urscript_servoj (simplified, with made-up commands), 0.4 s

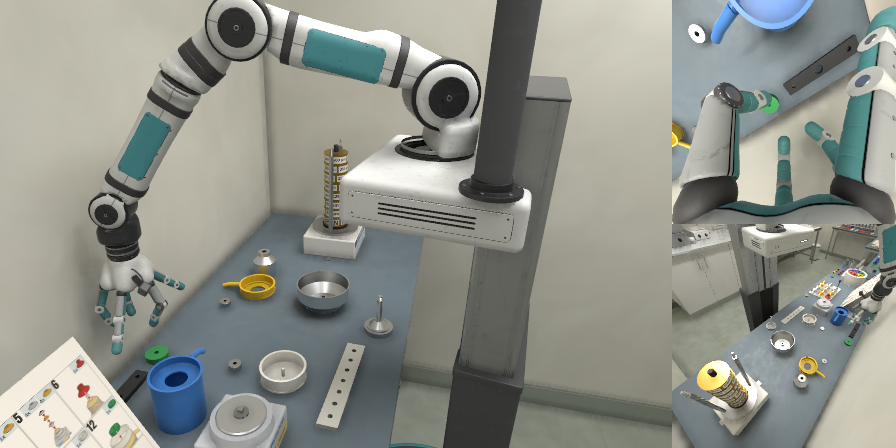R joints -26 67 79 -1 34 17, 599 260 163, -1 -1 -100, 99 15 -1, 57, tips 0 -37 146, 110 -36 132, 21 30 146, -21 30 147, -113 -36 129. Torso joints 918. Base. Camera -96 858 749, 35 -84 -41, -92 -39 1
servoj([-0.4500, 1.1636, 1.3837, -0.0094, 0.6018, 0.3045])
rq_move(162)
set_thumb([0.000, -0.037, 0.146])
set_index([0.110, -0.036, 0.132])
set_middle([0.021, 0.030, 0.146])
set_ring([-0.021, 0.030, 0.147])
set_little([-0.113, -0.036, 0.129])
set_torso([0.918])
set_base([0.000, 0.000, 0.0000])

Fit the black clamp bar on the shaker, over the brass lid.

servoj([-0.5290, 1.4051, 1.0808, -0.0025, 0.6579, 0.3772])
set_thumb([0.000, -0.036, 0.146])
set_index([0.114, -0.037, 0.128])
set_ring([-0.022, 0.030, 0.147])
set_base([0.000, 0.000, 0.0001])
